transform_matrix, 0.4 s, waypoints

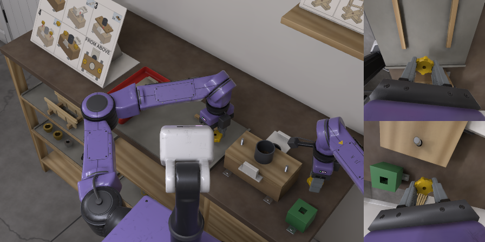R 561 -99 64, 0 0 -100, 92 39 0, 40. L 532 227 71, 0 0 -100, 95 -30 0, 40. Base. Camera -339 -262 1199, 56 39 -73, 58 -81 1
right matrix: -0.389 0.921 0.000 0.561 0.921 0.389 -0.001 -0.099 -0.001 0.000 -1.000 0.064; gripper: 0.040
left matrix: 0.300 0.954 0.000 0.532 0.954 -0.300 -0.001 0.227 -0.001 0.000 -1.000 0.071; gripper: 0.040
base: 0.000 0.000 0.000

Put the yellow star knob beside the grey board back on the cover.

right matrix: -0.815 0.579 0.002 0.545 0.579 0.815 0.001 -0.060 -0.001 0.002 -1.000 0.134; gripper: 0.001
left matrix: -0.284 0.959 0.002 0.541 0.959 0.284 0.000 0.197 -0.001 0.001 -1.000 0.131; gripper: 0.030
